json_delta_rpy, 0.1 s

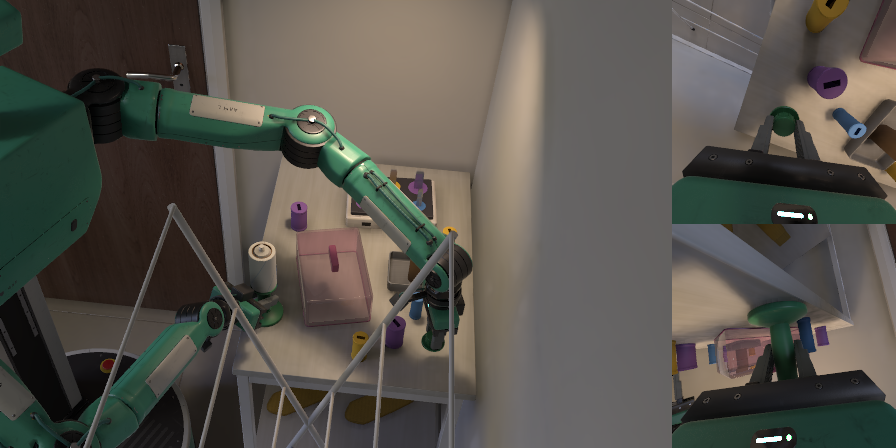R 417 287 54, 12 87 -48, -99 14 0, 29. L 774 367 79, 1 0 -100, -63 78 0, 31. Base. Camera 1033 -545 1334, -33 61 -72, 86 51 3

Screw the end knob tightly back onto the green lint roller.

{"right": {"grip": 0.01}, "left": {"position": {"x": -13.2, "y": -3.1, "z": 19.3}, "rotation": {"roll": -0.2, "pitch": 0.2, "yaw": 2.7}, "grip": 0.19}}
